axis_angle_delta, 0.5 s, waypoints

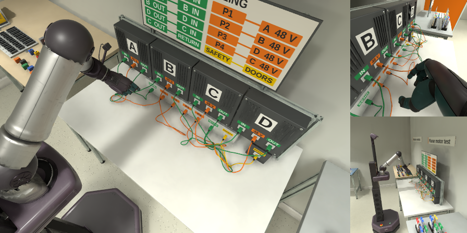R 571 93 1041, 53 1 -85, 2 -100 0, 30, tips 15 16 124, 15 78 125, 6 44 74, -10 41 66, -22 39 59. Base. Camera 150 -438 1760, 47 32 -83, 60 -80 3

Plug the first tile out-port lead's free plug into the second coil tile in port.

position: -9.0 0.2 3.1; rotation: -0.28 0.86 -0.42 0.4; gripper: 3.0; thumb: -0.1 0.0 0.0; index: 0.0 0.0 0.0; middle: 0.0 0.0 -0.1; little: 0.0 0.0 0.1
